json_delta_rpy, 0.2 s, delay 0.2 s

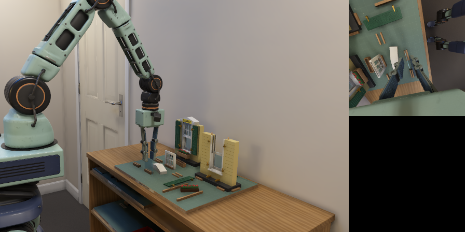R 450 40 84, 0 1 -100, -100 -8 0, 22. Base. Camera -89 -935 451, 55 82 -18, 83 -55 3

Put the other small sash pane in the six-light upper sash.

{"arm": {"grip": 0.00}}
